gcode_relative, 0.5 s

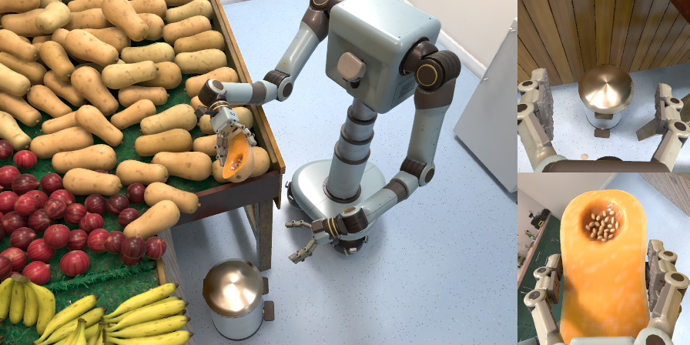R 666 97 1077, 23 95 -20, 67 -30 -68, 88. L 602 256 734, 75 -46 -47, -52 -85 -1, 104. Camera 1024 681 1864, -36 -50 -79, -80 60 -1

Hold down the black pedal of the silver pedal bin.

T1 G91 G1 X-106.4 Y-42.6 Z-13.9 A-8.7 B-10.8 C5.9 S71.0
